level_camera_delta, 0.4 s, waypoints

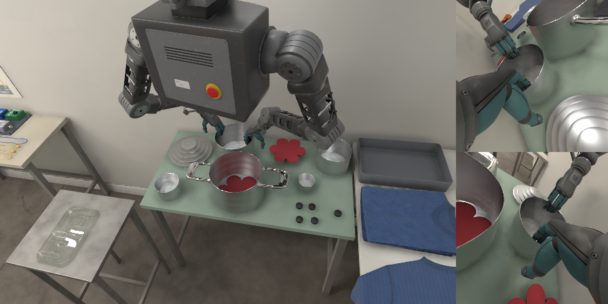R 23 1045 1063, 11 99 -6, -85 13 52, 60, tips 15 11 124, 21 85 125, 4 85 125, -12 86 122. L -201 1049 1186, -11 99 5, -89 -12 43, 60, tips 15 -11 125, 21 -86 125, 4 -85 125, -13 -87 122. Base. Camera 1171, -8 71 70, 99 11 0

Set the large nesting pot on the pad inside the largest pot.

R505451493499501499486t500500500i500491500m500492499r500490499 L496449502500499501485t500500500i500511500m500507499r500509500 B500500501
